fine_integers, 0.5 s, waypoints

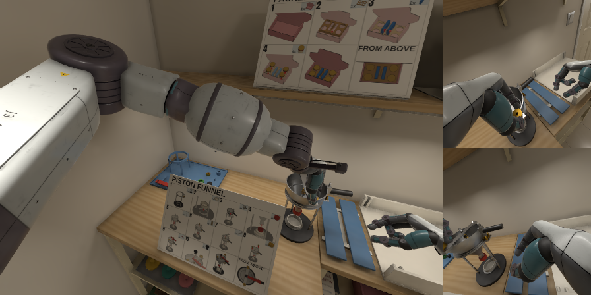R 518 -445 175, 27 71 -65, 93 -36 0, 10, tips 21 37 153, 23 80 154, 8 54 93. L 566 -247 270, -13 -22 -97, -85 52 -1, 9, tips 22 -36 153, 24 -76 155, 8 -54 81. Base. Camera 139 10 695, 85 9 -52, 10 -99 0
51769,-44511,17548,-20515,-14034,-9461,995,2097,3667,15321,2320,7965,15447,812,5439,9278,56645,-24736,27024,14231,-25466,1904,901,2185,-3596,15302,2387,-7647,15478,846,-5427,8135,0,0,0

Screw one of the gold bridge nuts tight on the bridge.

51736,-44582,17470,-20512,-14029,-9457,1007,2102,3645,15325,2296,7951,15440,803,5448,9297,56792,-24903,27017,7535,-27895,1168,0,2187,-4129,15184,2407,-7277,15388,839,-5424,8115,4,-9,-4
